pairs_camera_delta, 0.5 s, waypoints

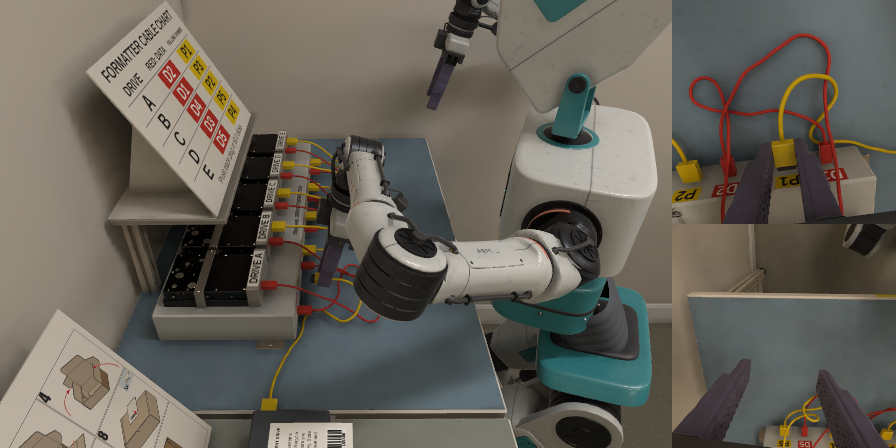R 242 -315 1276, -25 76 61, -14 59 -79, 70. L -21 95 965, -24 78 57, 0 59 -81, 23. Base. Camera 722, -1 -80 -60

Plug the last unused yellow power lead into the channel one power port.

R: position x=+0 y=+0 z=+0 | L: position x=-14 y=+27 z=+19 rotation rx=+0.3 ry=+0.1 rz=+0.1 grip=-23
